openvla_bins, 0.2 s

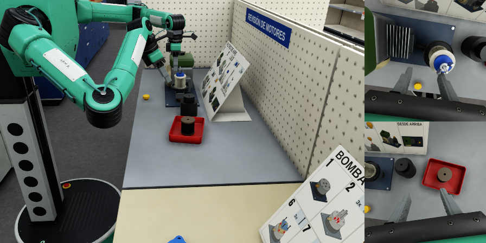R -65 -179 1155, 42 72 55, 31 45 -84, 61. L -34 -269 1433, -1 88 48, 4 48 -88, 52. Base. Camera 614, 1 -88 -47

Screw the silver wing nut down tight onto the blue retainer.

128 128 128 128 128 128 141 137 124 135 128 128 128 120 128 128 128
